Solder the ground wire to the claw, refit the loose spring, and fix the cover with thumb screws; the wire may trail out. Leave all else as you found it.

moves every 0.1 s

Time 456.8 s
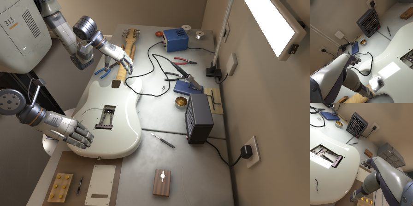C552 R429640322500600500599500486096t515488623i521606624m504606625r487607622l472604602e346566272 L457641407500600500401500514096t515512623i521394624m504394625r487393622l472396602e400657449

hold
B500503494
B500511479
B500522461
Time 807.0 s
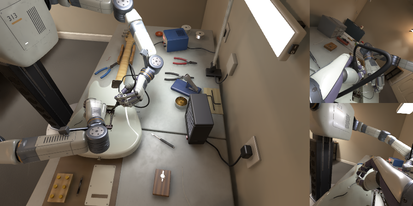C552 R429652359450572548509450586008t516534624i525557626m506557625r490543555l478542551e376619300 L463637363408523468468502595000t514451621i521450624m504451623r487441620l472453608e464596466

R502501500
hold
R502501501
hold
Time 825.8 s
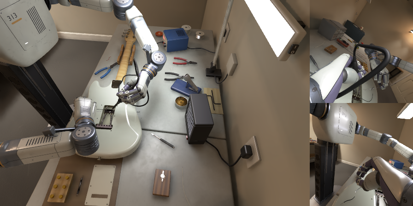C552 R422643354450572548509450586008t516533624i524557626m506557625r490543555l478542551e369614295 L466632363408523468468502595000t514451621i521450624m504451623r487441620l472453608e464593466

hold
hold
hold
hold
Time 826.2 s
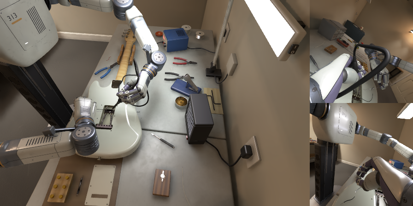C552 R422643354450572547509450586008t516533624i524557626m506557625r490543555l478542551e369614295 L466632363408523468468502595000t514451621i521450624m504451623r487441620l472453608e464593466

hold
hold
hold
hold
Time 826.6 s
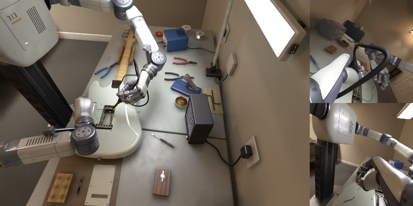C552 R422643354450572548509450586008t516533624i524557626m506557625r490543555l478542551e369614295 L466632363408523468468502595000t514451621i521450624m504451623r487441620l472453608e464593466

hold
hold
hold
hold
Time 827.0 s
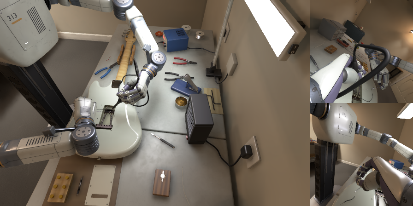C552 R422643354450572548509450586008t516533624i524557626m506557625r490543555l478542551e369614295 L466632363408523468468502595000t514451621i521450624m504451623r487441620l472453608e464593466

hold
hold
hold
hold
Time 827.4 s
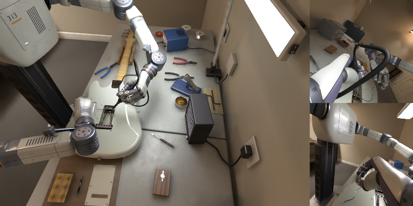C552 R422643354450572548509450586008t516533624i524557626m506557625r490543555l478542551e369614295 L466632363408523468468502595000t514451621i521450624m504451623r487441620l472453608e464593466

hold
Rm500495498
hold
hold
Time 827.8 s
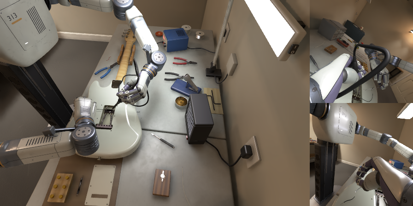C552 R422643354450572547509450586009t516533624i524557626m507557625r490543555l478542551e369614295 L466632363408523468468502595000t514451621i521450624m504451623r487441620l472453608e464593466

hold
hold
hold
hold
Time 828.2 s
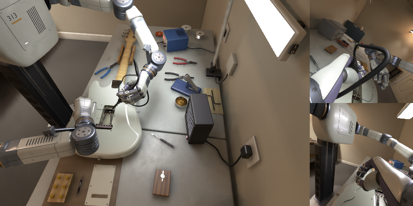C552 R422643354450572548509450586009t516533624i524557626m507557625r490543555l478542551e369614295 L466632363408523468468502595000t514451621i521450624m504451623r487441620l472453608e464593466

hold
hold
hold
hold
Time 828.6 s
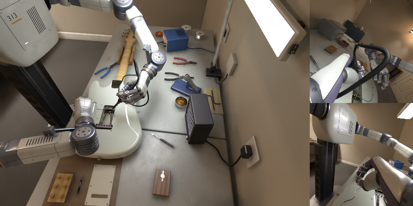C552 R422643354450572548509450586009t516533624i524557626m507557625r490543555l478542551e369614295 L466632363408523468468502595000t514451621i521450624m504451623r487441620l472453608e464593466

hold
hold
hold
hold
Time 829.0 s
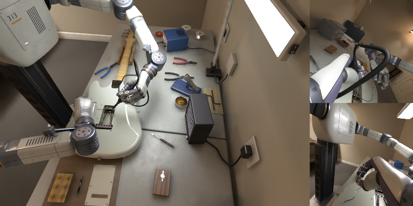C552 R422643354450572548509450586009t516533624i524557626m507557625r490543555l478542551e369614295 L466632363408523468468502595000t514451621i521450624m504451623r487441620l472453608e464593466

hold
hold
hold
hold
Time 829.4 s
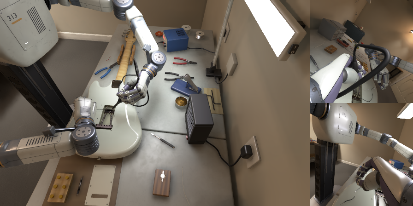C552 R422643354450572548509450586009t516533624i524557626m507557625r490543555l478542551e369614295 L466632363408523468468502595000t514451621i521450624m504451623r487441620l472453608e464593466

hold
hold
hold
hold
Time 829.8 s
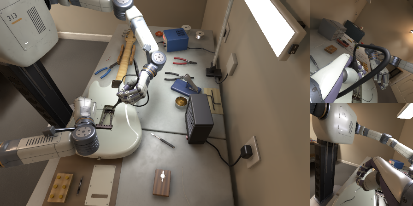C552 R422643354450572548509450586009t516533624i524557626m507557625r490543555l478542551e369614295 L466632363408523468468502595000t514451621i521450624m504451623r487441620l472453608e464593466

hold
hold
hold
hold
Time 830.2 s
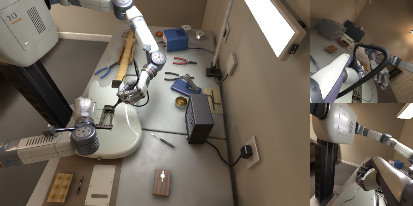C552 R422643354450572547509450586009t516533624i524557626m507557625r490543555l478542551e369614295 L466632363408523468468502595000t514451621i521450624m504451623r487441620l472453608e464593466

hold
hold
hold
hold
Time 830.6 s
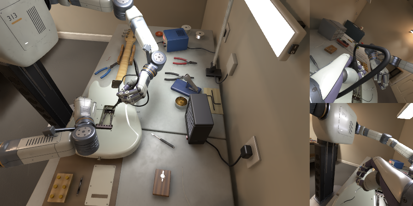C552 R422643354450572548509450586009t516533624i524557626m507557625r490543555l478542551e369614295 L466632363408523468468502595000t514451621i521450624m504451623r487441620l472453608e464593466

hold
hold
hold
hold
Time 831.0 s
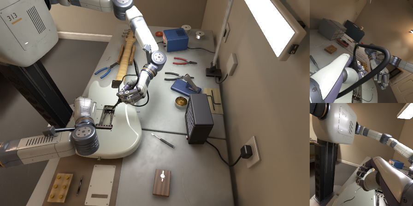C552 R422643354450572547509450586009t516533624i524557626m507557625r490543555l478542551e369614295 L466632363408523468468502595000t514451621i521450624m504451623r487441620l472453608e464593466

hold
Ll502500500
hold
hold
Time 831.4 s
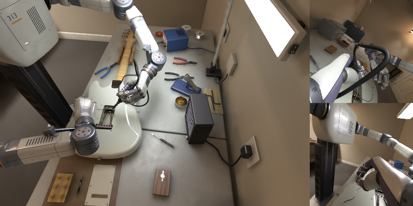C552 R422643354450572548509450586009t516533624i524557626m507557625r490543555l478542551e369614295 L466632363408523468468502595000t514451621i521450624m504451623r487441620l472453608e464593466

hold
hold
hold
hold
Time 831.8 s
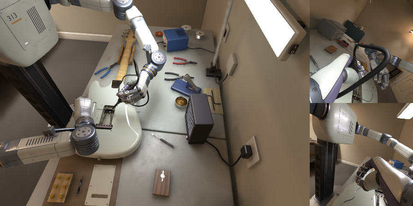C552 R422643354450572547509450586009t516533624i524557626m507557625r490543555l478542551e369614295 L466632363408523468468502595000t514451621i521450624m504451623r487441620l472453608e464593466

hold
hold
hold
hold
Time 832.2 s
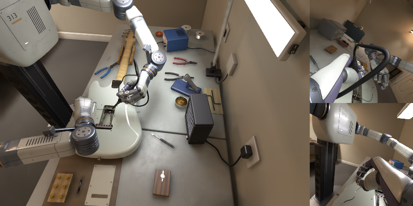C552 R422643354450572548509450586009t516533624i524557626m507557625r490543555l478542551e369614295 L466632363408523468468502595000t514451621i521450624m504451623r487441620l472453608e464593466

hold
hold
hold
hold
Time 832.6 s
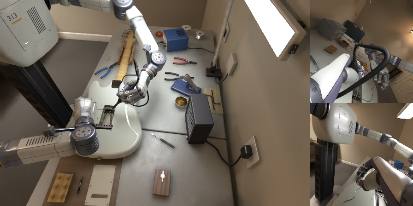C552 R422643354450572548509450586009t516533624i524557626m507557625r490543555l478542551e369614295 L466632363408523468468502595000t514451621i521450624m504451623r487441620l472453608e464593466

hold
hold
hold
hold
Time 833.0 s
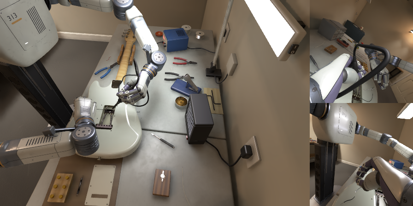C552 R422643354450572548509450586009t516533624i524557626m507557625r490543555l478542551e369614295 L466632363408523468468502595000t514451621i521450624m504451623r487441620l472453608e464593466

hold
hold
hold
hold
